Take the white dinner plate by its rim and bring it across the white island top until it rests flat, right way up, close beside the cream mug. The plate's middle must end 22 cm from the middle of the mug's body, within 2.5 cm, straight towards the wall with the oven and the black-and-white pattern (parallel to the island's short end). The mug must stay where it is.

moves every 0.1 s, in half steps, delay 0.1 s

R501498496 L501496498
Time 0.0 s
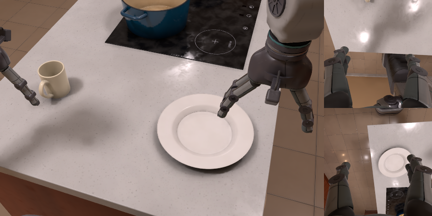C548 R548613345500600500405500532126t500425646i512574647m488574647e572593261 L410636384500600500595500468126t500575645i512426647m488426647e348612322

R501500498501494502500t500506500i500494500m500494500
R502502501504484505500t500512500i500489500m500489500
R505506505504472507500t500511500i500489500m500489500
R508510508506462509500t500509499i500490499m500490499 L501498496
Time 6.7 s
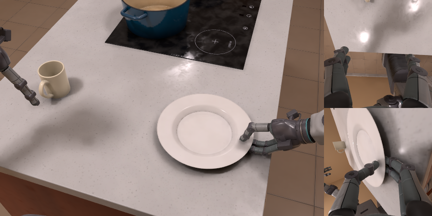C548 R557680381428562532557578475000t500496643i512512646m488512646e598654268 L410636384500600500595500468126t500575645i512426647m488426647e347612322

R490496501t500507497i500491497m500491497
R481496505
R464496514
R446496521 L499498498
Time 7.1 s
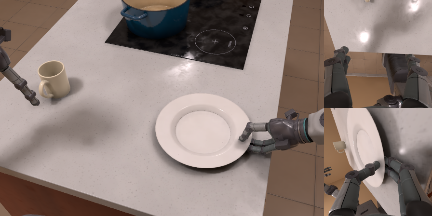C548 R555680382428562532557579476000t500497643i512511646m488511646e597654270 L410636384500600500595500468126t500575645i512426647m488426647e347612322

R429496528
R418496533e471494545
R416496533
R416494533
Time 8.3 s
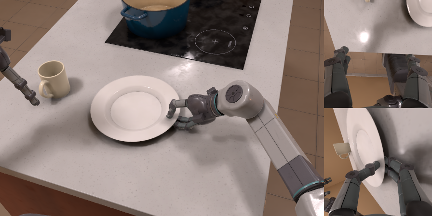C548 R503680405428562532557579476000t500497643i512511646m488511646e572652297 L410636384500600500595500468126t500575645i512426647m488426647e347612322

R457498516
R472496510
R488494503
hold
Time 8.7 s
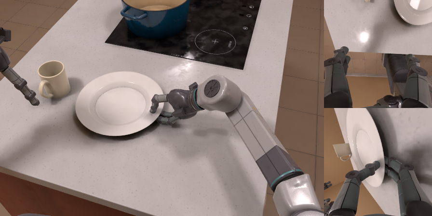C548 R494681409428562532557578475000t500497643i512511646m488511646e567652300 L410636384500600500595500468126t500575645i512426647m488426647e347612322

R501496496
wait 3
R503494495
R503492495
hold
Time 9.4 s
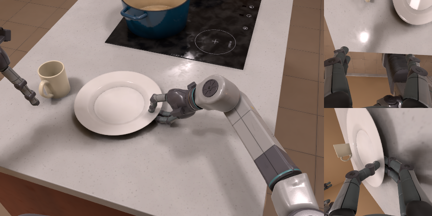C548 R494680409428562532557579476000t500497643i512511646m488511646e567652300 L410636384500600500595500468126t500575645i512426647m488426647e347612322

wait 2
R503494495t500503498i500496498m500496498
Rt500499500i500499500m500499500
R503492497i500501500m500501500
R503492497t500499500i500502500m500502500
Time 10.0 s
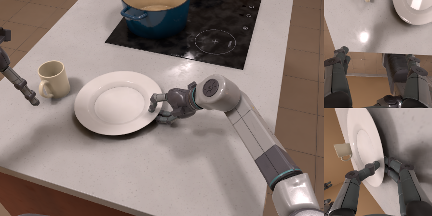C548 R494680409428562532557579475000t500496643i512512647m488512646e567652300 L410636384500600500595500468126t500575645i512426647m488426647e348612322

R509492494t500498500i500502499m500502499
R516494489t500497500i500502499m500502499
R529494484t500487501i500507499m500507499
R538492479t500492501i500503500m500503500
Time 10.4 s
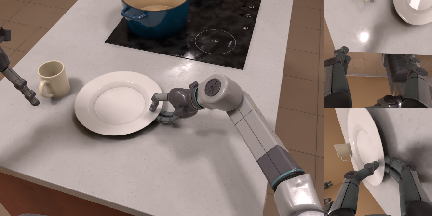C548 R497679408428562532557579476006t500493643i512516646m488516646e570651299 L410636384500600500595500468126t500575645i512426647m488426647e348612322

R542482478t500489501i500507500m500507500
R540468479t500487501i500510500m500510500
R540446479t500483501i500515500m500515500
R540428479t500481500i500517500m500517500
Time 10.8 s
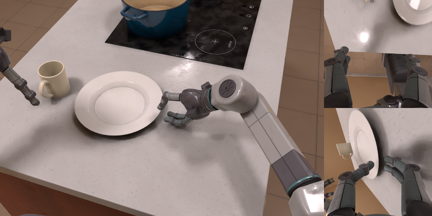C548 R505675404428562532557579476031t500477645i512525646m488525646e576649294 L410636384500600500595500468126t500575645i512426647m488426647e347612322

R533420483t500486500i500511500m500512500
R525426487t500492500i500505500m500505500e496466499
R518440489
R511458493
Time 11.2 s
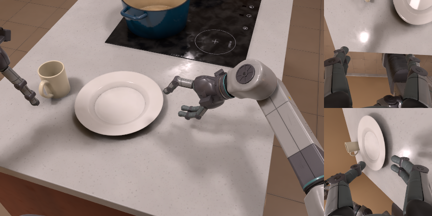C548 R512658401428562532557579476060t500461645i512538646m488538646e577642292 L410636384500600500595500468126t500575645i512426647m488426647e347612322

R505480495
hold
hold
hold
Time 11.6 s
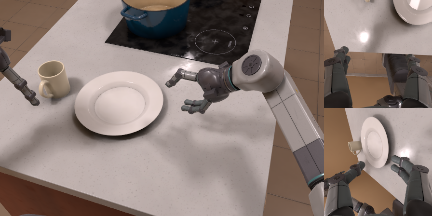C548 R513656400428562532557578475060t500461645i512538646m488538646e577641292 L410636384500600500595500468126t500575645i512426647m488426647e348612322

hold
hold
hold
R499498498
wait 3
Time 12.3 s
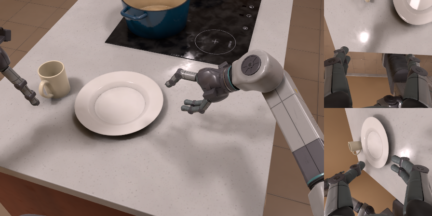C548 R512656401428562532557578475060t500461645i512538646m488538646e577641292 L410636384500600500595500468126t500575645i512426647m488426647e347612322

hold
hold
hold
hold
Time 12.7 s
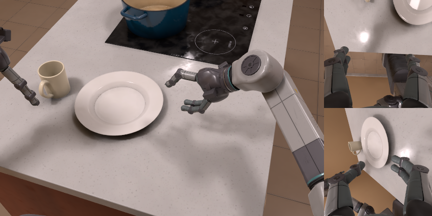C548 R512656401428562532557578476060t500461645i512538646m488538646e577641292 L410636384500600500595500468126t500575645i512426647m488426647e347612322

hold
hold
hold
hold
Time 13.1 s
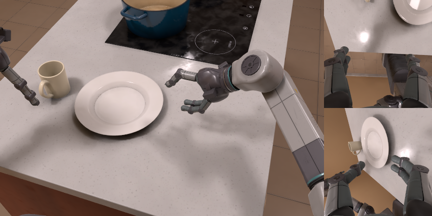C548 R512656401428562532557578476060t500461645i512538646m488538646e577641292 L410636384500600500595500468126t500575645i512426647m488426647e347612322

done
